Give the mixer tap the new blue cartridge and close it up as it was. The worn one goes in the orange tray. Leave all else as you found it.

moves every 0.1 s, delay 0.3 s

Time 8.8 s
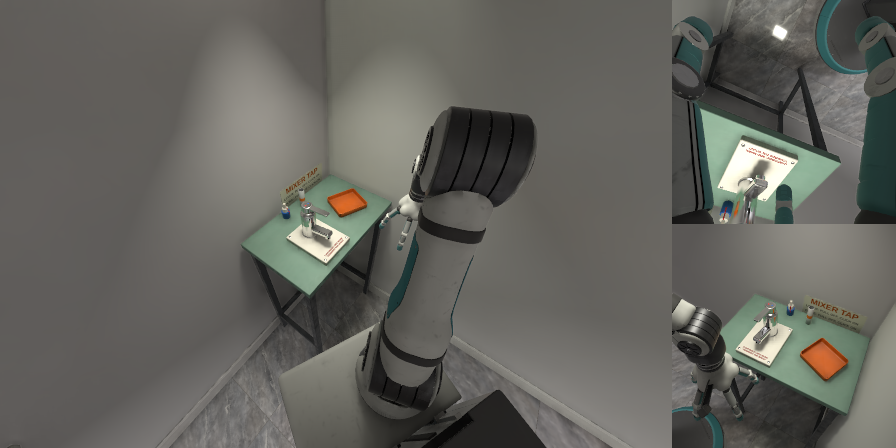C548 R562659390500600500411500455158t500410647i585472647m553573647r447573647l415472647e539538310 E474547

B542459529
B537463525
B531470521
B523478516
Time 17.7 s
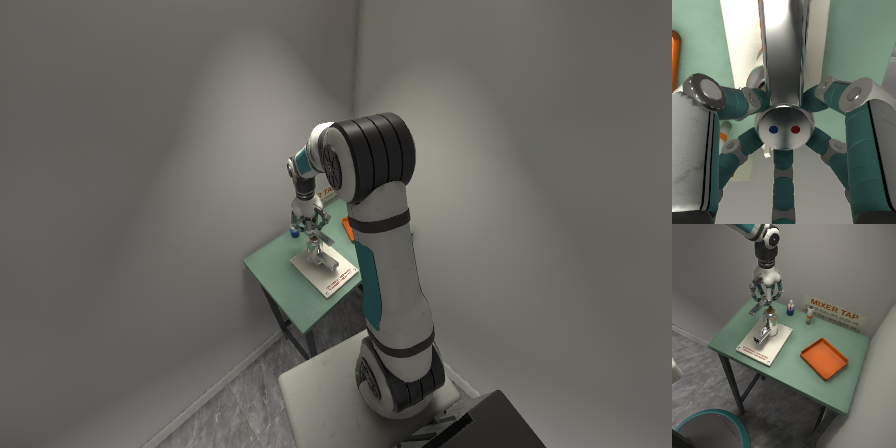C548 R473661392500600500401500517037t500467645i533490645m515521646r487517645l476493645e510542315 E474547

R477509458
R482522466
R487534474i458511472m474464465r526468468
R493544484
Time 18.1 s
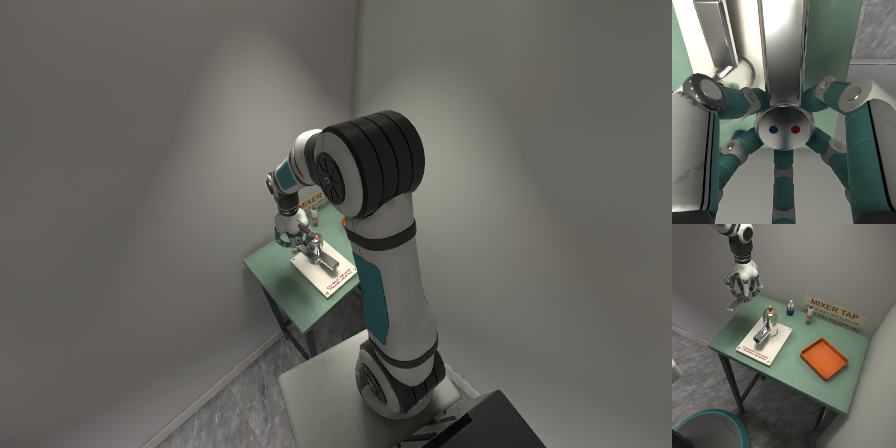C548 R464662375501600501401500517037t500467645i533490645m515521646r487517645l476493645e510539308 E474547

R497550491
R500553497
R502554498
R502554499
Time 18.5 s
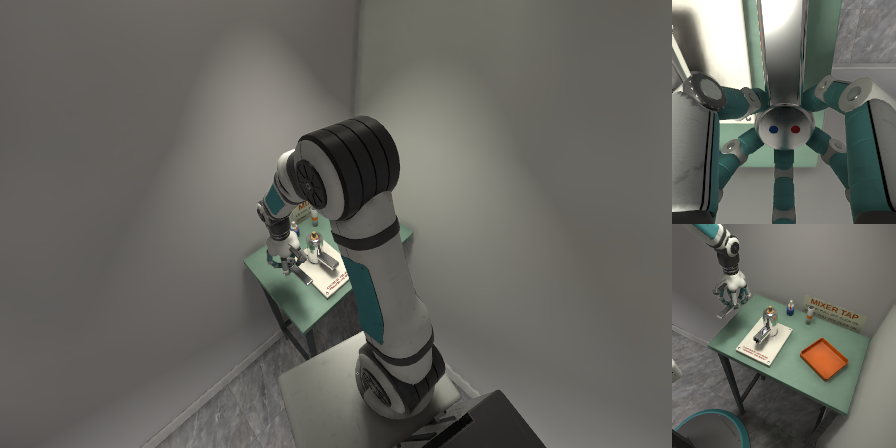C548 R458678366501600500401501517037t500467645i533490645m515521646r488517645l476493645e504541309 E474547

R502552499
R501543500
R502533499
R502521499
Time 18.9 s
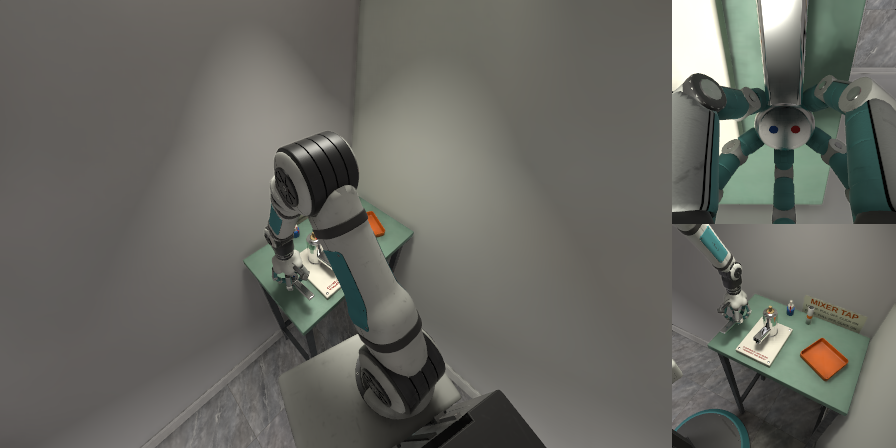C548 R458702365501600500401501517037t500466645i533490645m515521646r488517645l476493645e494552321 E474547

R502511499
Ri458510472m474464464r525469469l540512467
hold
hold
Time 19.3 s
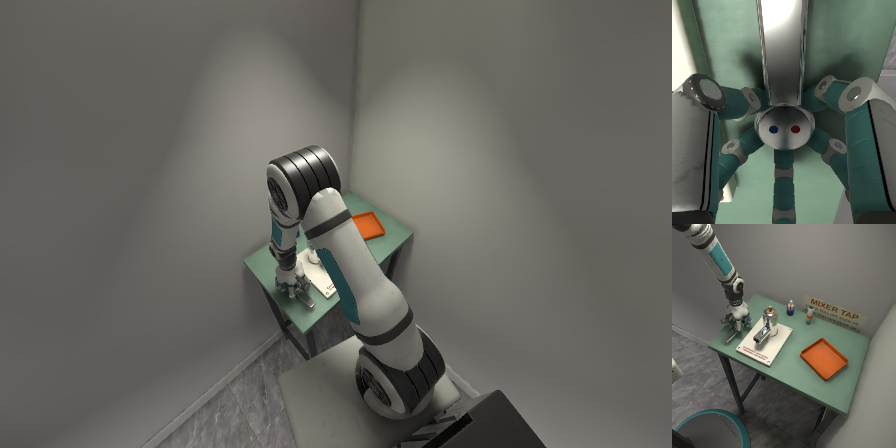C548 R458716365500600500401500517037t500467645i533490645m515521646r488517645l476493645e487562329 E474547

Rt500523489i466508481m478471476r520475479l533510478
R501499499500499500500t500508497i487503496m492489494r508491495l512504495
Rt500499500i500500501m500500501r500499500l501500500
Rm500501500r500501500l500500499
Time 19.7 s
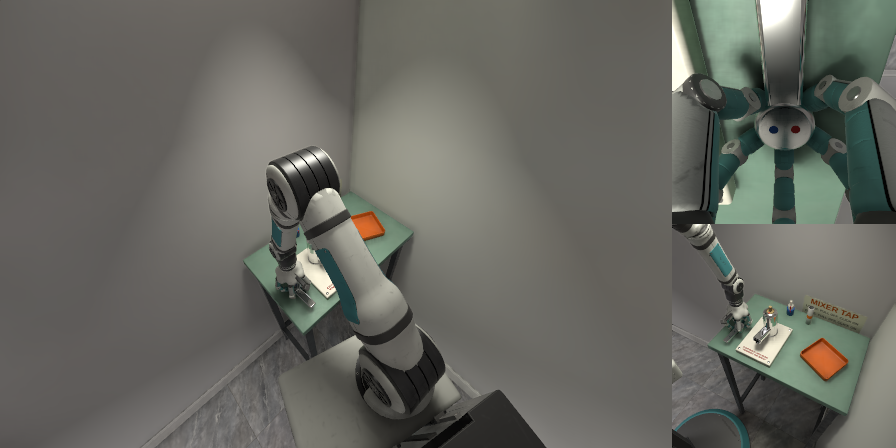C548 R458716365500600500401500517037t500466645i533490645m515521646r488517645l476493645e487562329 E474547

Ri500500499r500500499l500500499
R502499500t500500499i500500499m500500499r500500499l500500499
Rt500498500i502499499m501501499r499501499l498500500
Rt500492500i506497500m505507499r495507500l492497500
R502494499t500486501i511496500m510514499r489515500l483494500
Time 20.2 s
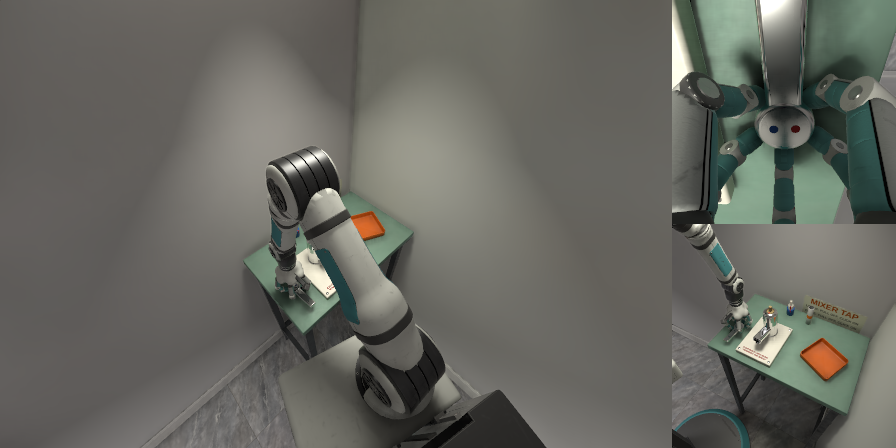C548 R458716365501600500401501516042t500464645i535489646m517523647r486519646l474492646e487562329 E474547

R502488499t500486501i512496501m510515500r487518501l482494501
R501476499500501500500t500492501i507497501l487495501
R501464500500504500500t500498501i502499501
R501454500500512500500t500502500i499500500m501502500l498499500
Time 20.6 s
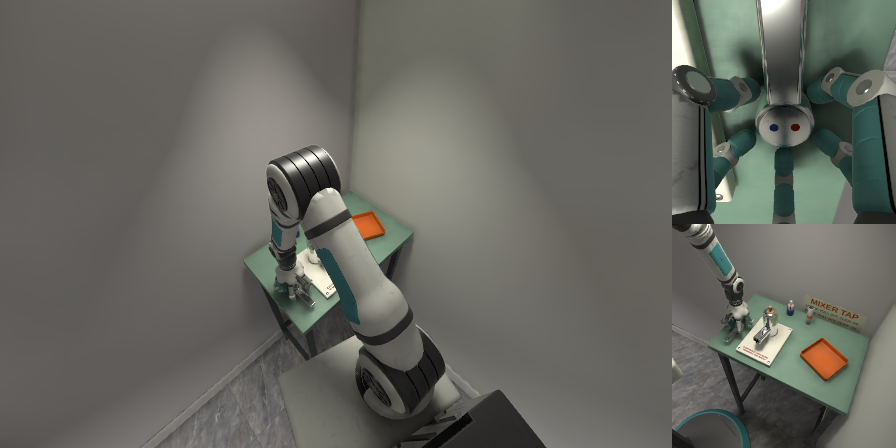C548 R458713365501600500401501516069t500451646i544486646m525534646r478531646l461488646e488560328 E474547

R502449499500520500500i498501500
R502446499500525500500t500503500
R502446501500527500500
R504447504500528500500
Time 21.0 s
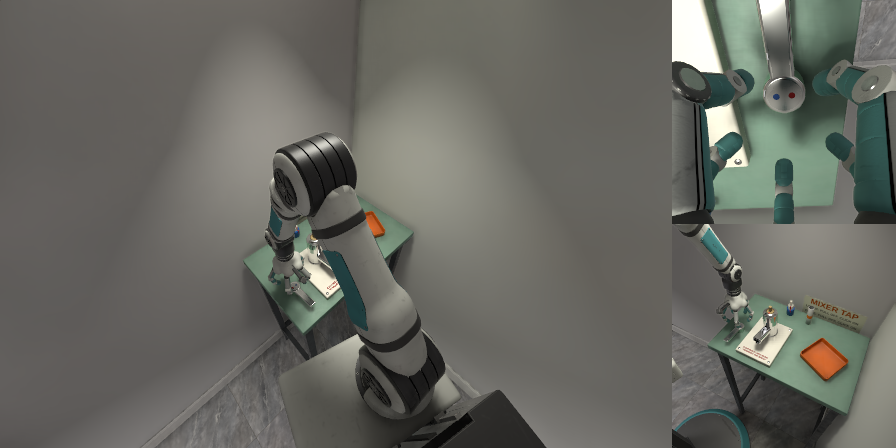C548 R458695365500600500405500533080t500450646i546485647m528539646r472538646l455485647e495550319 E474547

R506450509500528500500
R512457516499526500500
R517466524499524500500
R522479533500524500500
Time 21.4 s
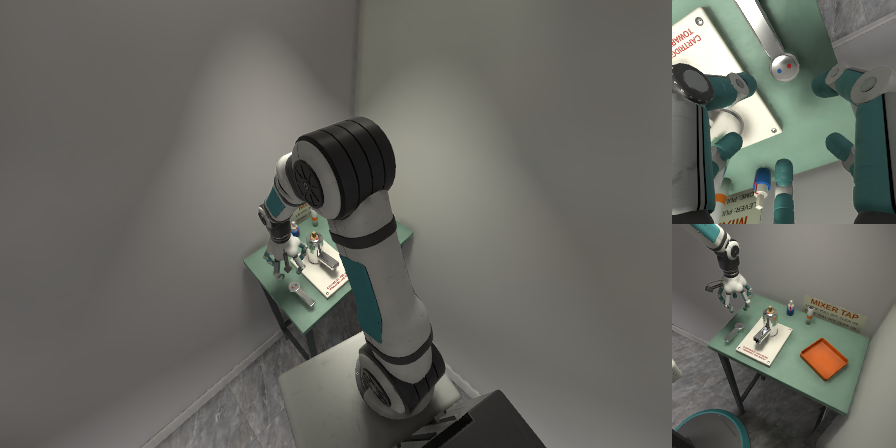C548 R459673367500600501427500568079t500452647i546485647m528539646r472538646l455485647e505540308 E474547

R526489539500526500500
R529496543500527500500
R529500543500526500500
R525505537501522500500
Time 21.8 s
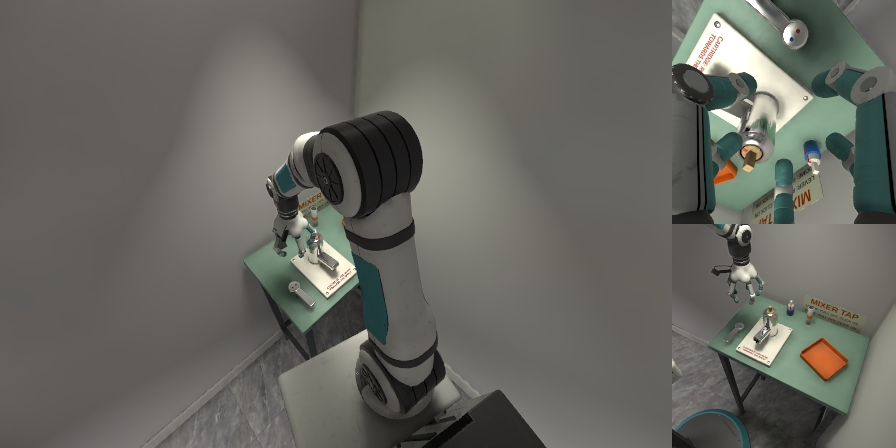C548 R466663378500600500452500588079t500452647i546485647m528539646r472538646l455485647e509539308 E474547

R520511528501516500500
R512522515501509500500
R506532505500504500500
R502538500
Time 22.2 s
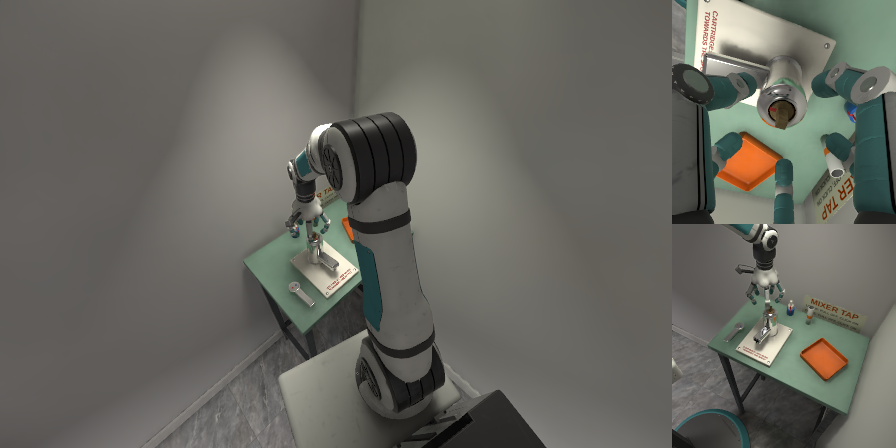C548 R477665396500600500488500599079t500452647i546486647m528539646r472538646l455485647e511544319 E474547

R501538499
R501529499501500500500
R501518499
R501507498
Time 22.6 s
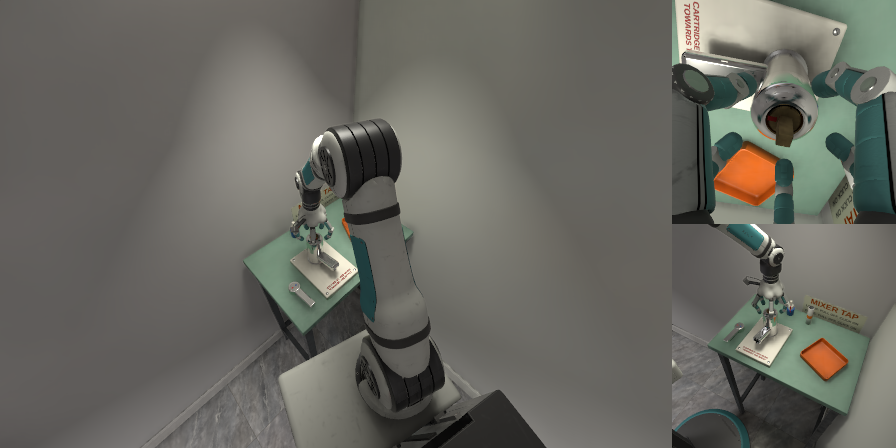C548 R478678398500600499492501600079t500452647i545486647m528539646r472538646l455485647e509549325 E474547

hold
R501499499
hold
hold
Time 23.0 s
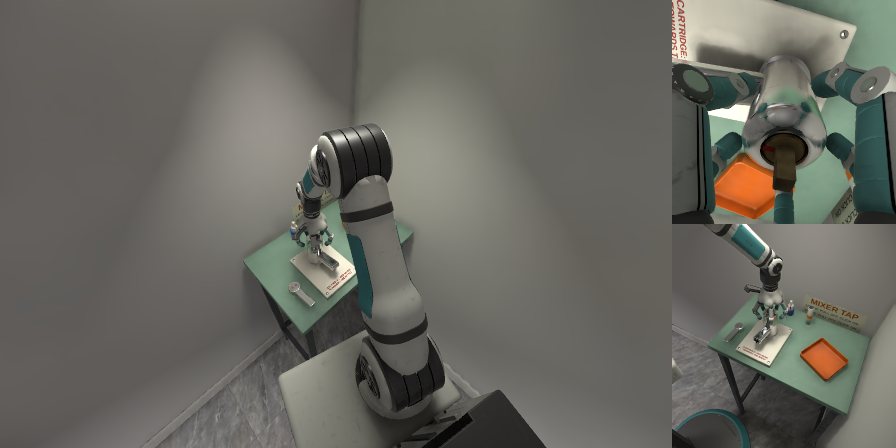C548 R478685398500600500492500600079t500452647i545486647m528539646r472538646l455485647e507552329 E474547

hold
Rt500503500i497501500m498497500r502498500l503501500
Rt500505500i495501500m498496500r503496500l505502500
R501499500500501500500t500505500m498496500
Rt500505500i495501500m497496500r502496500l505502500
R502499499t500505500i495502500m497497500r502496500l505501500
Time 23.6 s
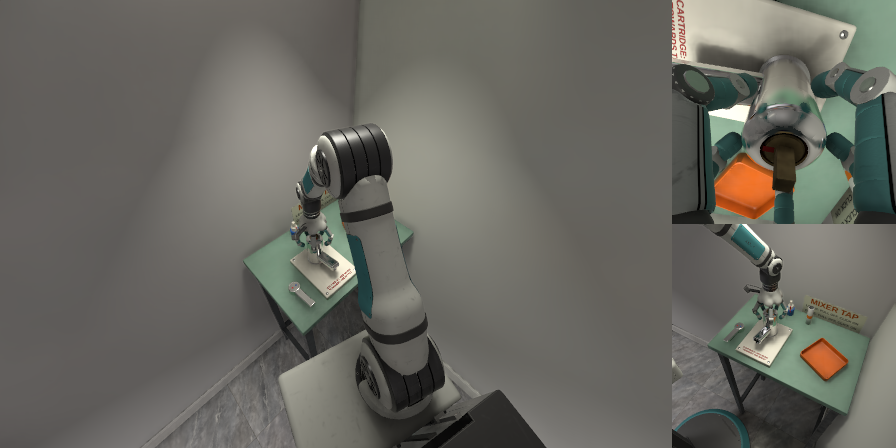C548 R478686398500600500492500600076t500454647i544486647m527538646r473538646l456486647e507552329 E474547

Rt500505500i495502500m497497500r502496500l505501500
Rt500505500i495502500m498497500r503497500l505501500
Rt500501500i499500500m501500500r501500500l501500500
Rt500513495i481506493m489485494r511485494l518506493
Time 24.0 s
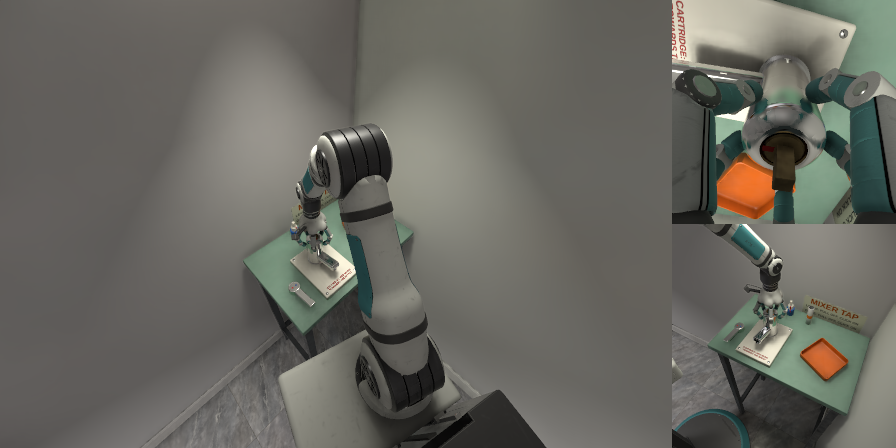C548 R478686398500600500493500600064t500460647i538488647m524533646r476532646l462488647e507552329 E474547

Rt500526488i465511482m479471483r521471483l535511482
Rt500535481i455515470m472462471r527462471l545514470
R501498500500499500500t500533482m473463472l543514471
Rr526464472
Ri457514472m474463473
hold
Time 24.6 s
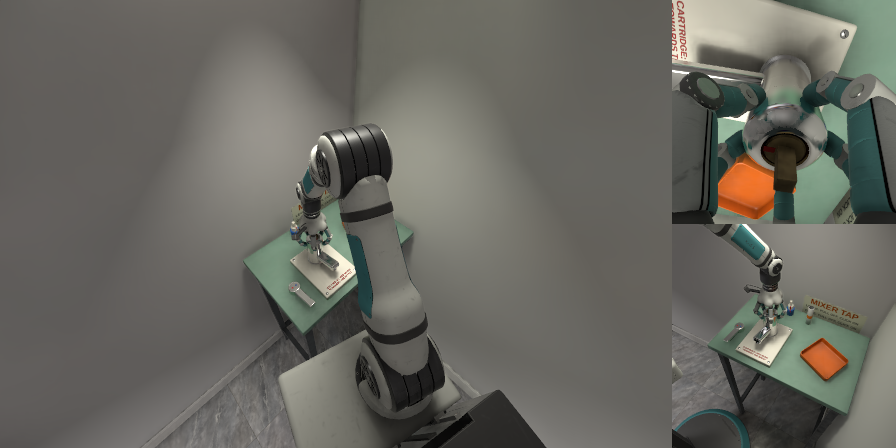C548 R478686398500600500493500600059t500463646i536488646m522531646r478530646l465489646e507552330 E474547

hold
R501496499
R501493499
R501491499
R501488499
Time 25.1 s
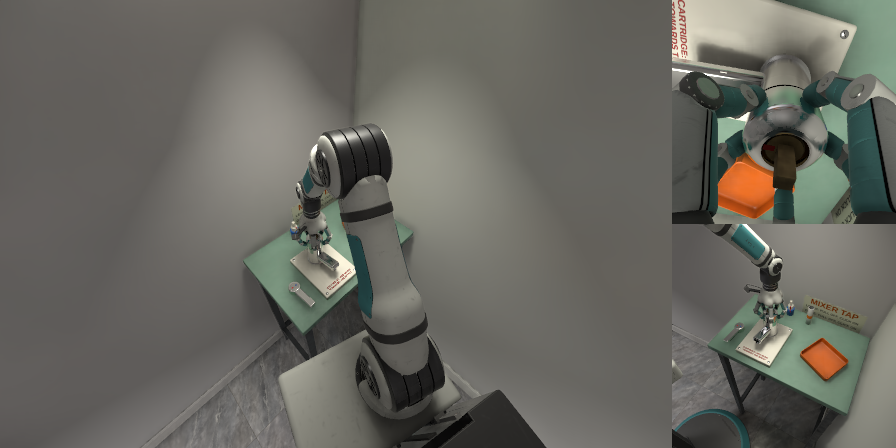C548 R478685398500600500492500600059t500464646i536488646m522532646r478530646l465489646e507552329 E474547

R501478499
R502467499
R502460499
R505460499500501500500
